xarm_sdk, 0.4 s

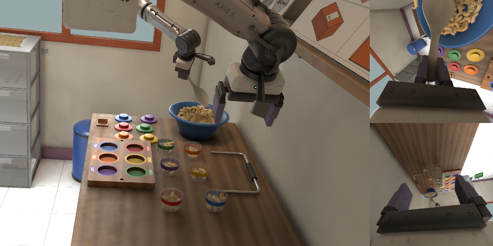R 255 -507 472, 2 31 -95, -100 7 0, 94. L 380 407 266, 14 47 -87, -45 -76 -47, 18. Base. Camera -78 -1245 775, 26 88 -39, 96 -23 13
right.set_servo_cartesian([255.1, -506.7, 472.2, 179.8, 18.1, -94.1])
right.set_gripper_position(850)
left.set_servo_cartesian([379.8, 407.2, 265.8, -151.5, 6.3, -27.5])
left.set_gripper_position(164)
base.move(0.0, 0.0, 0.0)

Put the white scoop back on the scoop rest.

right.set_servo_cartesian([255.0, -506.6, 472.3, 179.8, 18.1, -94.1])
left.set_servo_cartesian([397.5, 506.8, 242.9, -126.2, 11.7, -46.5])
left.set_gripper_position(0)
